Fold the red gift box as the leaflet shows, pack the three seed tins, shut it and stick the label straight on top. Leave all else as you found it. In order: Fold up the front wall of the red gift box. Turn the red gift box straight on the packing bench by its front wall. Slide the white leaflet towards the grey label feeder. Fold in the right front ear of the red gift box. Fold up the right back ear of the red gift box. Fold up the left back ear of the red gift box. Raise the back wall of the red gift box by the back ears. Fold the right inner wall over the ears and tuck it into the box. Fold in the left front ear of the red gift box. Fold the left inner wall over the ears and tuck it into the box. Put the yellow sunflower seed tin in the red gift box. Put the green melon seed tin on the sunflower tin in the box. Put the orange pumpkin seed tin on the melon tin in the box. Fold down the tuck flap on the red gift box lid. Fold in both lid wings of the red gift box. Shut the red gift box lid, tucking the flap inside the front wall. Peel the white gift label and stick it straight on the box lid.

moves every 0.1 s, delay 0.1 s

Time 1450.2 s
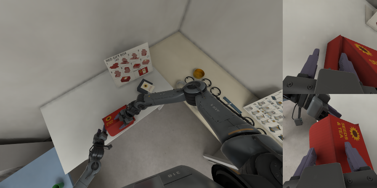C570 R458708267440571463444496583070e564618294 L423729260482565574578464551050e413637153

R497509507505501503500
R496508508
R495508508
R495508508499500499500
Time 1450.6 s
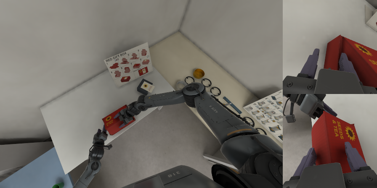C570 R456711270437570467445489583070e564620292 L423729260482565574578464551050e413637153

R495509508498500498500
R496509508498500499500
R499509504502500502500
R502510500507500504500
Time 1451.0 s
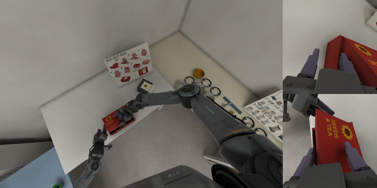C570 R454715272438570465445492583070e559621291 L423729260482565574578464551050e413637153

R504511497510501505497
R504511496511501506509e510507495
R505511495511500506500
R506509494510500506515
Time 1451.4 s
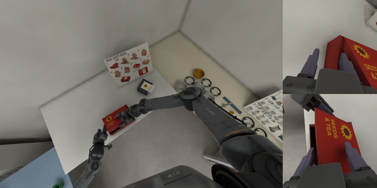C570 R455719271431568475446475581071e563624289 L423729260482565574578464551050e413637153

R507507493
R507505492500500499500
R504502496497500498500
R504502494496500498500
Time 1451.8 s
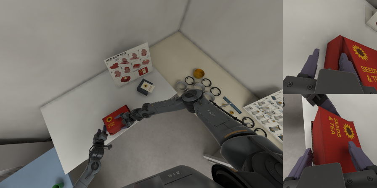C570 R457721269429567480448468579086e566627287 L423729260482565574578464551050e413637153

R505504493493500496500
R506507491490499493500
R506509492488499491500
R505511493486499491500
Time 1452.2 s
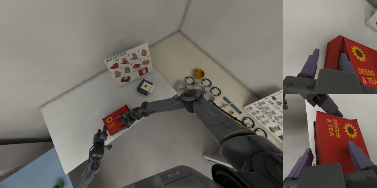C570 R458722268433569473446480582086e564626287 L423729260482565574578464551050e413637153

R504513494487499491500
R504514496489500492500
R503508498493500495500
R502503500
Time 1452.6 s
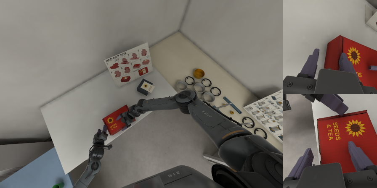C570 R458726266440570462445499583086e558627286 L423729260482565574578464551050e413637153

hold
hold
hold
R505486501501500500497 L497488497498501502500
R509471503502500500490 L495472495498503502492
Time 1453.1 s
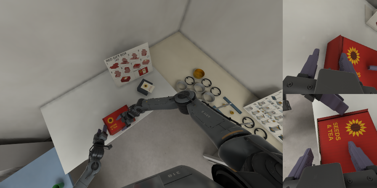C570 R458727266441570461445500583086e556627286 L423729260482565574578464551050e413637153

R519473510505501502500e532483517 L496469497500508503500
R529484514509501503481e539485513 L499478498500513504484
R538491516511501504500e544488508 L503484498500515504500
R539492518511501505491e545489504 L504485498501516504482
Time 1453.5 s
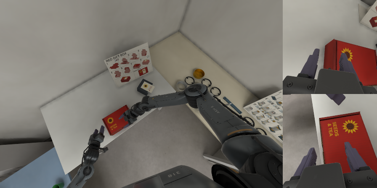C570 R467717270439572467445492583067e570621292 L421718259488566575585468542044e403629150

R539493518511501505500e544489501 L503485499501517504500
R539493518511502504491 L502486499501517504493
R539492518512502504500 L502486498501517504500
R539492518512501504491 L503485498501517504492
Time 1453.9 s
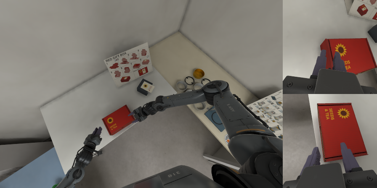C570 R484713278433572481449474582049e589615293 L423711258503565576595473519019e393619151

R539493518511501505500 L502486498501517504500
R538492519511501505491e536486490 L502486499501517504496
R539492518512501504500e534485489 L503486498501517504500
R536492517511501504500e531487487 L502486497501515503500
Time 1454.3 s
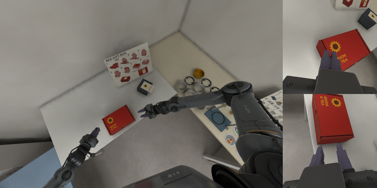C570 R501709286428569495452456576030e607609290 L424705257518564574598480493005e385610154

R523496509506501503500e519493491 L501492498501509502500
R507499503 L500498500
L500500500500501500500
hold
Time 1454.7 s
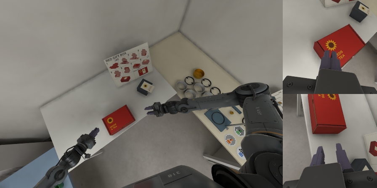C570 R511707291425567503455447572031e616606286 L425701257527564572596483479005e381605156

hold
hold
B500501495
B502502482
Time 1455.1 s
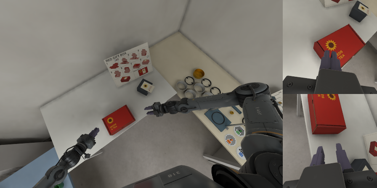C570 R511707291425566503455447572031e616606286 L425701257527564572596483479005e381605156

B503503470
B503504468
B502503479
B501501488
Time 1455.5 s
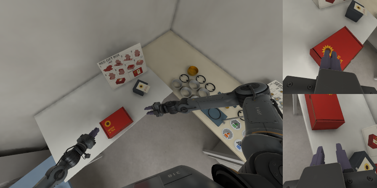C570 R511707291425567503455447572031e615606287 L425701257527564572596483479005e382605155

B501502482
B502503470
B503504468
B502502480
